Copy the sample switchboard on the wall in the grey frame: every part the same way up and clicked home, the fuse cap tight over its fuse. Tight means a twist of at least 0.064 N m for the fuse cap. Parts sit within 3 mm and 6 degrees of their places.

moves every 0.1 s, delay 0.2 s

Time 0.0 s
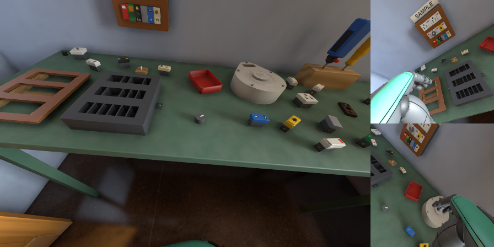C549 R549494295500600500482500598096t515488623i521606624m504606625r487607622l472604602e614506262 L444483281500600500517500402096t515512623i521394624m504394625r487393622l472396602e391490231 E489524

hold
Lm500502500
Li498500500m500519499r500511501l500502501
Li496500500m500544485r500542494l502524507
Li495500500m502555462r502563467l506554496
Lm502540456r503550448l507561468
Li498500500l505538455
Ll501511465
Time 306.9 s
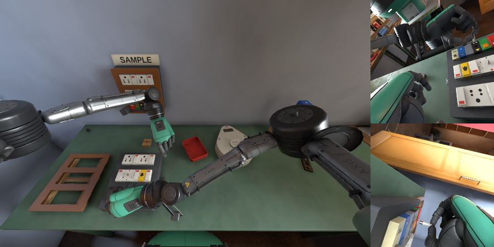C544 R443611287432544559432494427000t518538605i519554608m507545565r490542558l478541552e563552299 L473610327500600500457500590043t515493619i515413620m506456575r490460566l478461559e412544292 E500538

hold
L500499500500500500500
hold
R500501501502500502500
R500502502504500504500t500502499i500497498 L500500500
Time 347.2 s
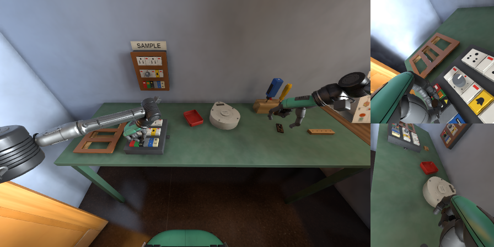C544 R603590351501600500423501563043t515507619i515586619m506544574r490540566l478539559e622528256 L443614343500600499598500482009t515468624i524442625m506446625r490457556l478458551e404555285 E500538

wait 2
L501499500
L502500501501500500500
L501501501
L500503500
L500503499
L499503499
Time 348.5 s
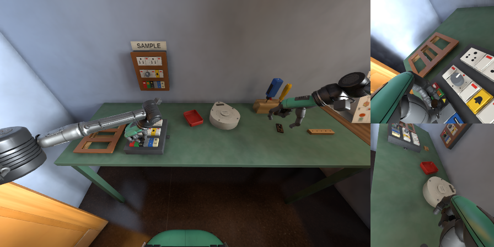C544 R602590351501600500423500563043t515507619i515586619m506544574r490540566l478539559e622528257 L444616344500600501598500482009t514469624i524442625m506446625r490457556l478458551e405556285 E500538

hold
hold
L500501499
L500499499
L499497500
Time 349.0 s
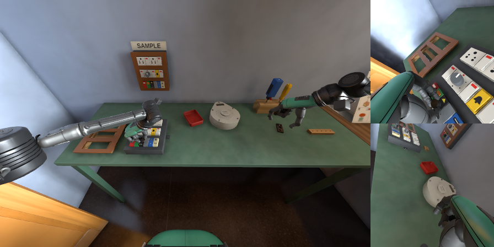C544 R602590351501600500423501563043t515507619i515586619m506544574r490540566l478539559e622528256 L444616343500600500598500482009t514468624i524442625m506446625r490457556l478458551e405556285 E500538

L499495500t501491498m500501500
Lt501493499i499507498
hold
Li499506498
L500499500t502492498
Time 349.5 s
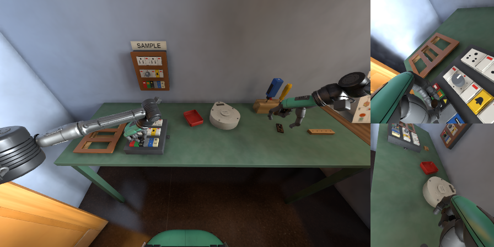C544 R603590351501600500423501563043t515507619i515586619m506544574r490540566l478539559e622528256 L443615343500600500598500482009t514469624i524442625m506446625r490457556l478458551e404556285 E500538

hold
hold
L500500501
hold
L500501501
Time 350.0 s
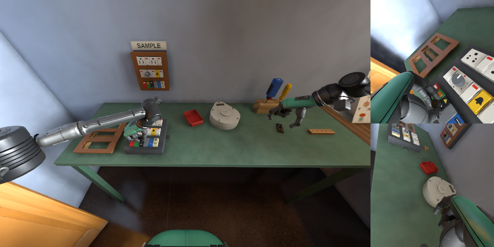C544 R603590351501600500423501563043t515507619i515586619m506544574r490540566l478539559e622528256 L443614343500600500598500483009t515468624i524442625m506446626r490457556l478458551e405556285 E500538

L500502500499500499500
L500503499
L499503499500500500500
L500503500
L500502500
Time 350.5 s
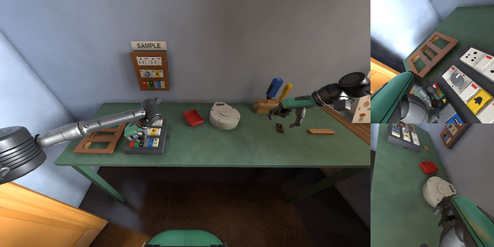C544 R603590351501600500423501563043t515507619i515586619m506544574r490540566l478539559e622528256 L443616343501600500598499483009t515468624i524442625m506446626r490457556l478458551e405556285 E500538

hold
hold
hold
L500501500
L500502500500501500500
L500501500500508500500
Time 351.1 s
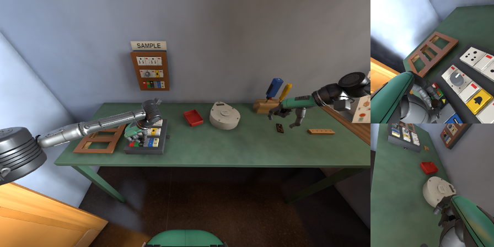C544 R603590351501600500423501563043t515507619i515586619m506544574r490540566l478539559e622528256 L443616343501600500598499482009t515468624i524442625m506446626r490457556l478458551e405556285 E500538

L500500500500517500500
L500500501500533500500e479488488
L501500502501547499500
L501500501501554499500
L501500501501555499500t503492498i498508498m500503499e466485470
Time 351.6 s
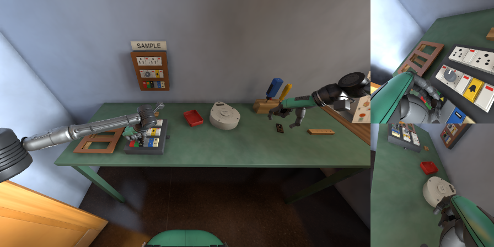C544 R603590351501600500423500563043t515507619i515586619m506544574r490540566l478539559e622528257 L443617344500600499581499442009t514468624i524442625m506446626r490457556l478458551e397553280 E500538

L502500501500555500500t503490497i498508497m500503498
L503500501500555499500t503489497i498509497m500504498
L503500500501555499500t502489497
L503500499501554499500e487481484
L503500499501547499500e494475496
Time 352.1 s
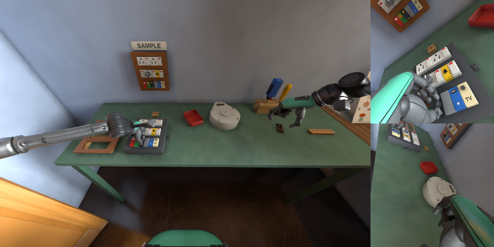C544 R603590351501600500423501563043t515507619i515586619m506544574r490540566l478539559e622528256 L444617344499600498495498400009t515468624i524442625m506446625r490457556l478458551e382546265 E500538

L502500499500539499500e499480502
L502500499500534499500
L502499499500534499500
L502499499500535499500e506502509
L502499498500535499500
